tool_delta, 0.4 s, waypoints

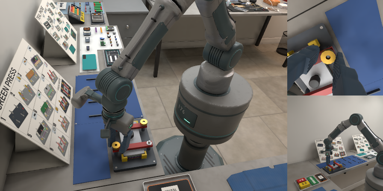R -65 599 460, -4 100 2, -87 -4 49, 33. Base. Camera 657, 4 64 77, 100 -6 0

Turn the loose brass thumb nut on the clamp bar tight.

R507502500500502451500 B500500500
